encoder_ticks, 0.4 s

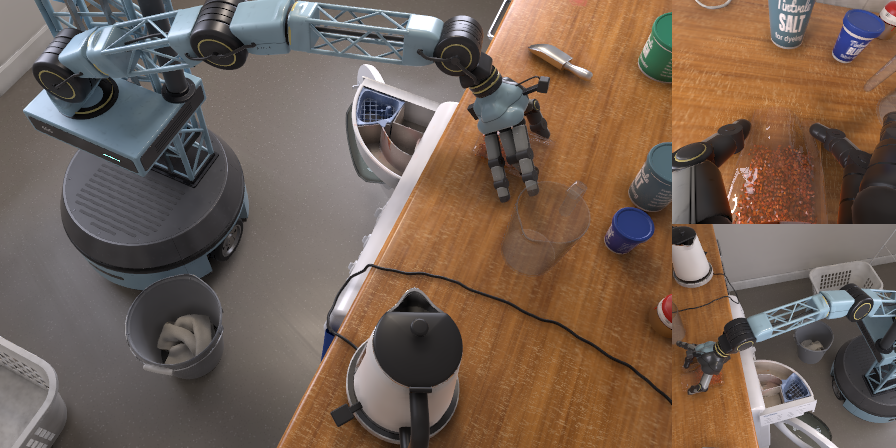R joints -97 58 9 29 -19 49 101, -90 1091 948, 0 72 -69, 100 5 6, 79, tips 0 -56 175, 30 125 157, 0 46 178, -30 125 157. Torso joints 197. Camera 735 1042 1884, -46 -22 -86, -44 90 1
941,2707,2152,2372,1830,2602,3203,79,0,-56,175,30,125,157,0,46,178,-30,125,157,197

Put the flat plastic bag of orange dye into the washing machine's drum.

941,2707,2152,2373,1829,2602,3203,64,0,-48,175,30,124,157,0,38,178,-30,125,157,196
